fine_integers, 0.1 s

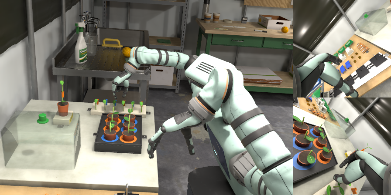R 490 -397 119, 0 1 -100, 92 38 0, 13, tips 12 21 105, 13 58 106, 5 37 63. L 409 303 278, 0 0 -100, -100 0 0, 81, tips 13 10 103, 18 -89 104, 3 -90 105. Base. Camera 584 955 704, -14 -91 -40, -99 13 7
49002,-39690,11903,-17417,-26069,-43,1321,1247,2133,10457,1267,5752,10562,493,3676,6281,40938,30288,27793,22214,-22189,4,8060,1272,1037,10330,1782,-8906,10425,347,-8955,10524,0,0,0

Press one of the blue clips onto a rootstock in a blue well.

50830,-43599,11078,-19552,-24576,-38,976,1241,2253,10447,1261,5446,10561,491,3682,6232,40985,30276,27775,22215,-22189,-1,8060,1272,1037,10330,1782,-8906,10425,347,-8955,10524,1,16,1
